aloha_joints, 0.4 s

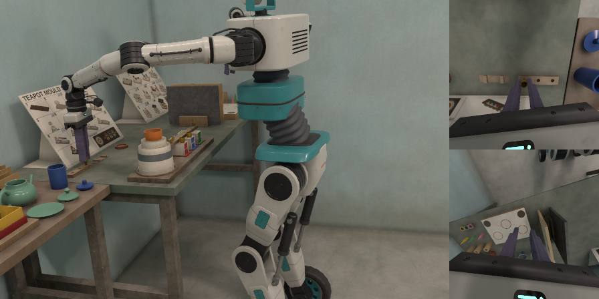R joints 101 84 -83 116 -90 97 -134, 406 -420 234, 20 -5 -98, 26 97 0, 31. L joints 91 33 -117 45 -71 72 -151, 605 371 42, 0 0 -100, -34 94 1, 19. Torso joints 368. Base. Camera -534 1506 496, 44 -85 -29, -90 -44 -6
[1.584, 0.580, -2.039, 0.794, -1.232, 1.261, -2.637, 0.15, 1.761, 1.466, -1.451, 2.020, -1.571, 1.692, -2.335, 0.24, 0.368, 0.000, 0.000, 0.000]

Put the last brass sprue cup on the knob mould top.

[1.761, 0.665, -2.077, 1.072, -1.248, 1.316, -2.477, 0.00, 1.764, 1.465, -1.449, 2.018, -1.569, 1.696, -2.336, 0.24, 0.366, 0.000, 0.000, 0.000]
